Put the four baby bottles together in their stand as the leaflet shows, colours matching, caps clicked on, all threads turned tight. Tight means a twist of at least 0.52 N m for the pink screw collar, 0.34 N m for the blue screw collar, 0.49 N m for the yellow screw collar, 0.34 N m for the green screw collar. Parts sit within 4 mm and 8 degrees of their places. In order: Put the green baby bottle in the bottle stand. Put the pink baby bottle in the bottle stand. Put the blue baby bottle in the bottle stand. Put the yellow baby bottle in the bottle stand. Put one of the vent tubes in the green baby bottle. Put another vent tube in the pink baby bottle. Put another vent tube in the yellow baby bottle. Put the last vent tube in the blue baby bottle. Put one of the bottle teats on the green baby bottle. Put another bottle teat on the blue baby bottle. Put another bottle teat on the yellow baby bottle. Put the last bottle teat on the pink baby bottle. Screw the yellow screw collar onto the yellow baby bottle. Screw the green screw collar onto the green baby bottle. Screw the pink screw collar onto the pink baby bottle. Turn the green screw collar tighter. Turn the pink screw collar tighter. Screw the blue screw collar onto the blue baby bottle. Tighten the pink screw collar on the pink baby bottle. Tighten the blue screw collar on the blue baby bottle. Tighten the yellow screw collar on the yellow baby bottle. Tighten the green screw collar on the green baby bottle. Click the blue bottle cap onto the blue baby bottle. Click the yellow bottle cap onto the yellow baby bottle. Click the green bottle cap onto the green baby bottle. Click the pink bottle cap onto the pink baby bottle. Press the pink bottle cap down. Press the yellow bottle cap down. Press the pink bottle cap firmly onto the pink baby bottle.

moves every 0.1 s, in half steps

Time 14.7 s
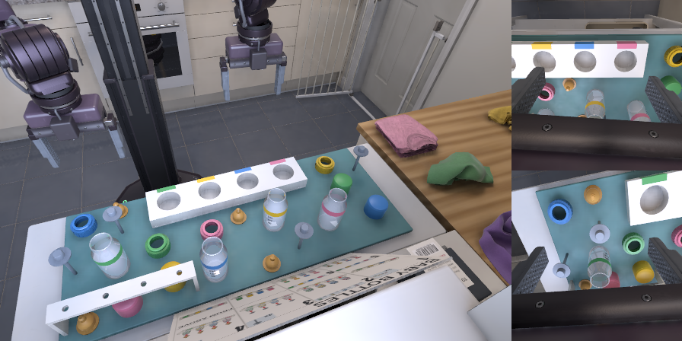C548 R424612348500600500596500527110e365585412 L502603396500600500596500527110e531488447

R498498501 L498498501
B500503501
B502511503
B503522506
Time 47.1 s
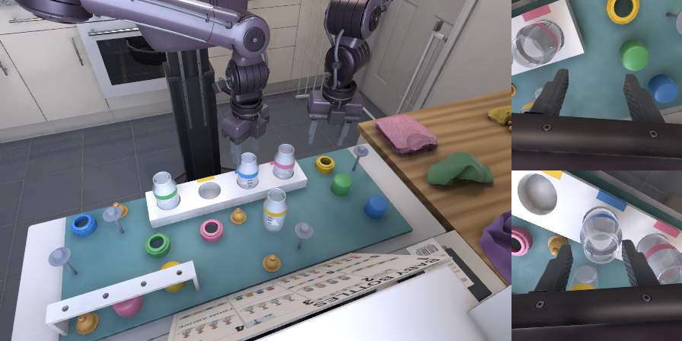C548 R499634377500600500562500578054e433536360 L547627383500600500600500498060e580533444

R438486471e443480488 L447502445
R420492460 L446502443
R409496455 L446500443
R403498453 L447502445
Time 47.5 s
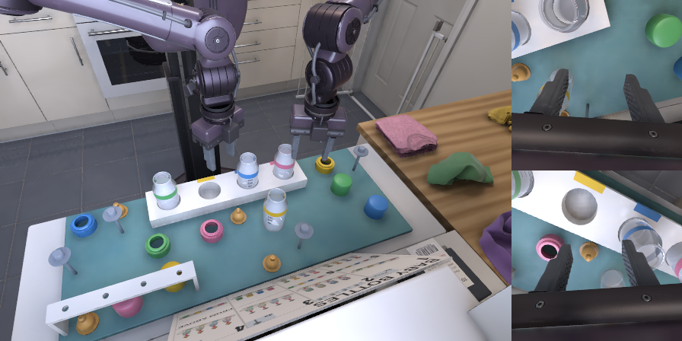C548 R483632368500600500562500578054e416533356 L535628370500600500600500498060e572533429

R403500455e402492499 L449502446
R403500455 L450502444e445502438
R403498453 L449502446e442502441
R403498453 L455506454
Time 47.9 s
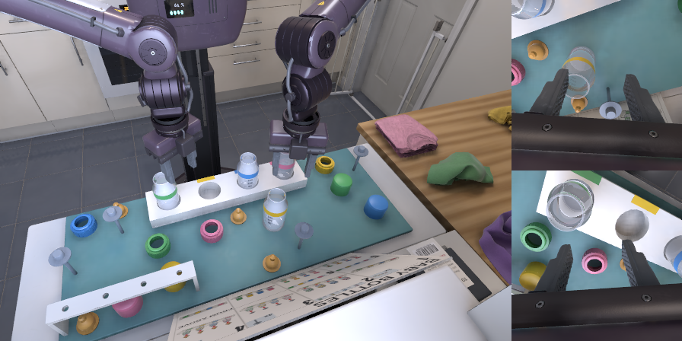C548 R461632357500600500562500578054e394531358 L524628357500600500600500498060e561533416

R405500456 L465512463
R405500456 L478514475
R407502454e427506529 L487514488
R411510455e440508528 L495512494
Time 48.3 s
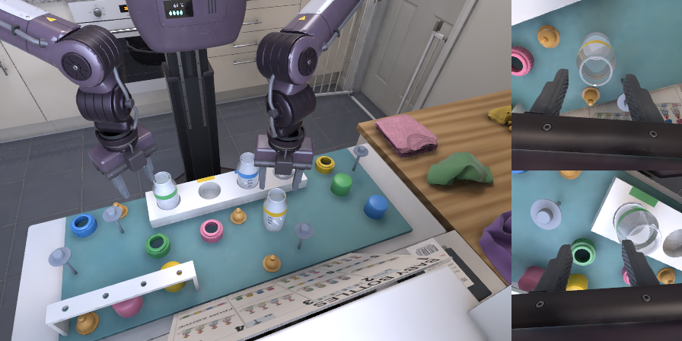C548 R440632347500600500562500578054e375533364 L518632351500600500600500498060e555536410

R420516460e449516525 L499510498
R445520476e471514514
R472518488
R489516495
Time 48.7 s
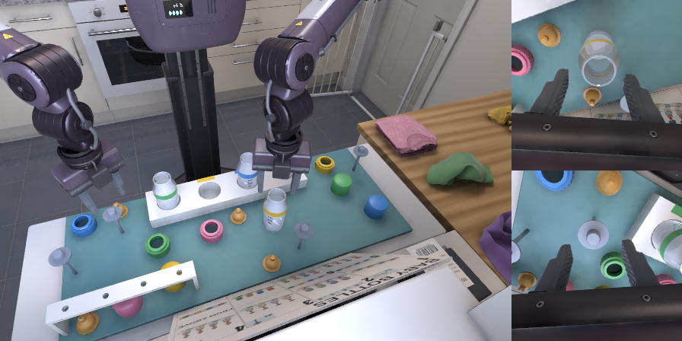C548 R427637340500600500562500578054e366536368 L518633350500600500600500498060e554537410

R494514498e504514495
Re501512496
hold
R499498504
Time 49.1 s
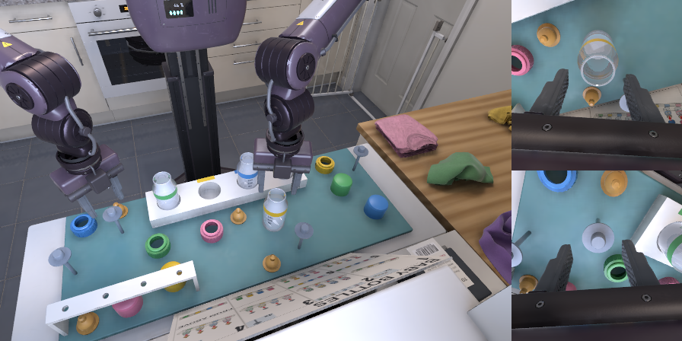C548 R427639339500600500562500578054e366538368 L518633350500600500600500498060e554537410

hold
hold
hold
R503498503
R505498504 L503500505
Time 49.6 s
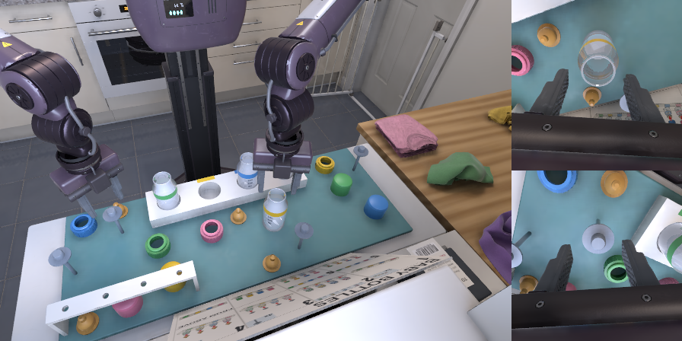C548 R427639339500600500562500578054e366538368 L518633350500600500600500498060e554537410

R505498504
hold
hold
hold
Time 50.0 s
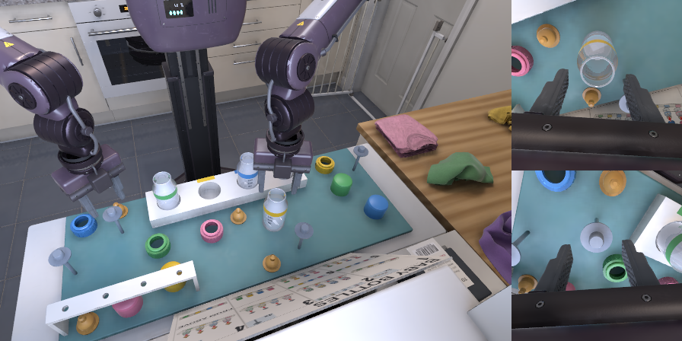C548 R427639339500600500562500578054e366538368 L518633350500600500600500498060e555537410

R499506502500500500484 L503506503
R499514502 L503516503
R501524502 L501528502
R502528501e507524492 L501532502
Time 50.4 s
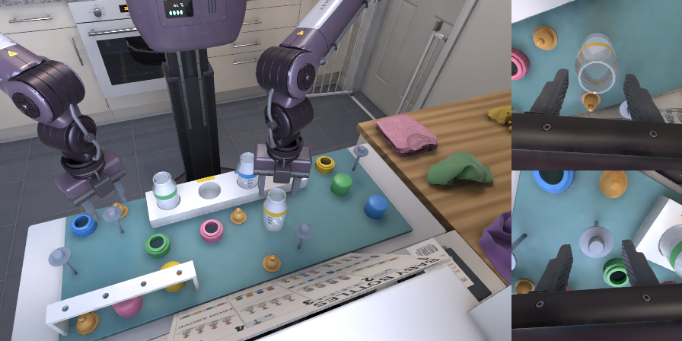C548 R427643339500600500562500578047e367539367 L519638350500600500600500498060e555539409

R499522502e502526494 L501526502
R499512504 L499514502
L499506504
hold
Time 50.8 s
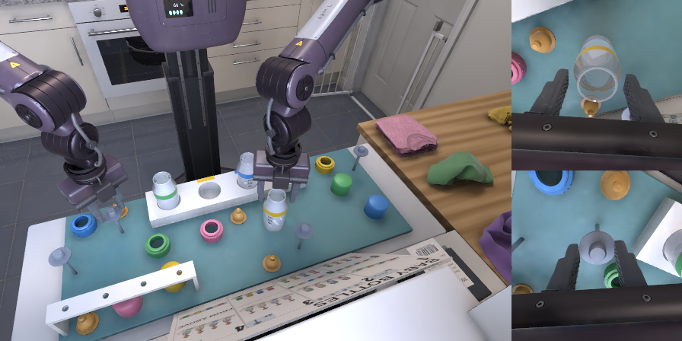C548 R427646339500600500562500578038e367542366 L518641350500600500600500498060e554541409

hold
hold
L501498502501500498460
L501498502501500498460
R501498502 L501498504500500500460
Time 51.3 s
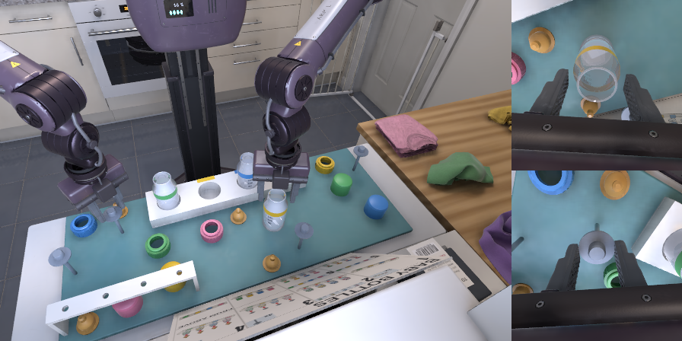C548 R427645339500600500562500578038e367542366 L519641350501600500600499498060e554541408

hold
L501498502500500500460
L501498502500500500490
L501496502500500500490
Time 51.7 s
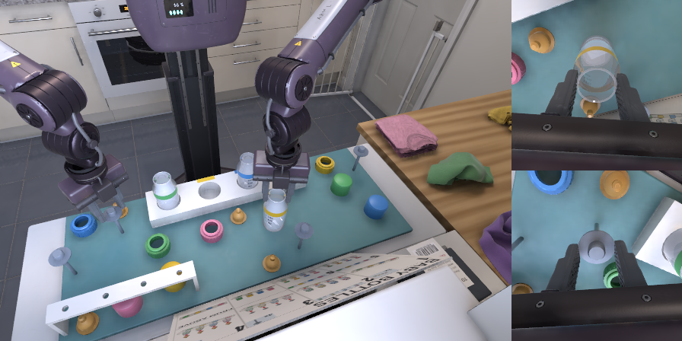C548 R427645339500600500562500578038e367542366 L519641350500600501600500498040e554541408

L499484502498500499490
L496470501
L485458500
L473450498
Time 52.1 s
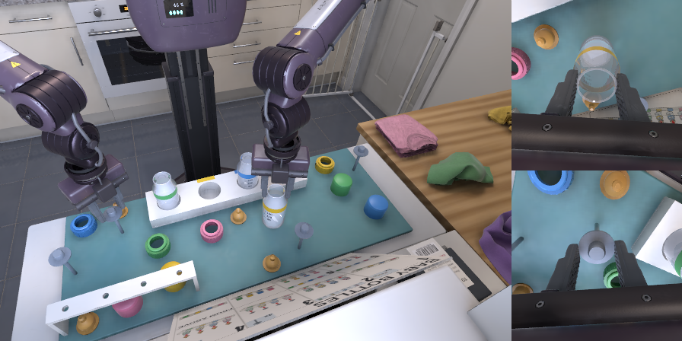C548 R427645339500600500562500578038e367542366 L517635350501600500600499498040e554538409

L451448502e470474487
L431452507e461476482
L420468523e463484483
L418482539e466478488
